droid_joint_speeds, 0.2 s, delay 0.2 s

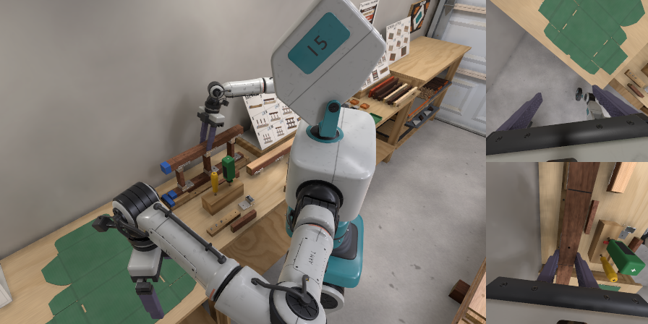R joints 86 48 -86 80 -84 75 -31, 573 -249 211, 15 27 -95, -88 47 0, 38. L joints 4 110 13 105 114 -101 38, 345 455 383, 0 0 -100, 33 -94 0, 128. Torso joints 382. Base. Camera 63 718 1020, 25 -72 -64, -95 -32 -1

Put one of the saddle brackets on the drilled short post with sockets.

[0.00, 0.00, 0.00, -0.01, 0.00, 0.00, -0.01, 0.57, -0.01, 0.01, 0.01, 0.00, 0.00, 0.01, 0.00, 0.00, 0.000, 0.000, 0.000, 0.00]
